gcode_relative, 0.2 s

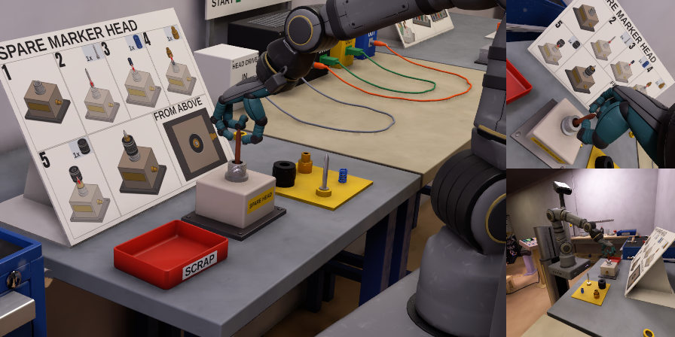R 459 -11 122, 0 0 -100, 99 12 0, 8, tips 15 25 90, 15 54 91, 5 36 62. Base. Camera -309 904 536, 59 -73 -36, -77 -64 5

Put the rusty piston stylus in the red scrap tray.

G91 G1 X0.0 Y-0.4 Z-1.0 A0.0 B0.0 C0.0 S7.6
